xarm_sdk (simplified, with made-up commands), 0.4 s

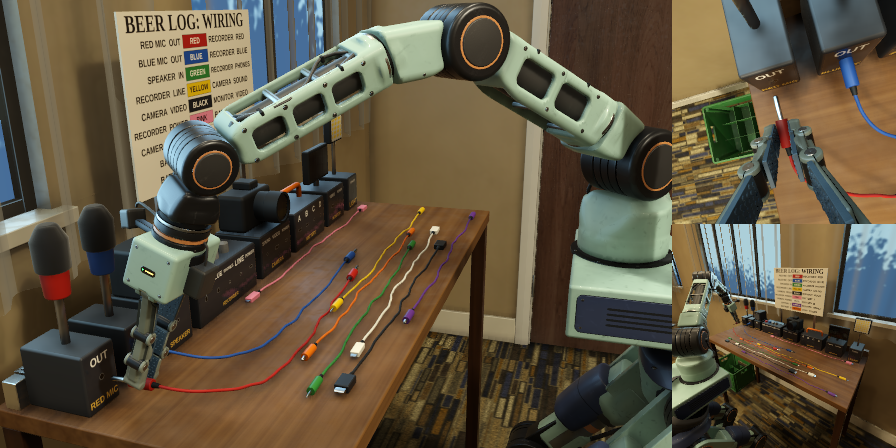R 579 481 71, 35 7 -94, 0 -100 -7, 14. Base. Camera 87 1077 480, 35 -89 -30, -93 -35 -3
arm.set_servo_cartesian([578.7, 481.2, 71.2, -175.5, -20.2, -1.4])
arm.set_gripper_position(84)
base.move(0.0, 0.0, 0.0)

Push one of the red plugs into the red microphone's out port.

arm.set_servo_cartesian([582.9, 482.8, 68.2, -175.0, -20.2, -2.6])
arm.set_gripper_position(0)
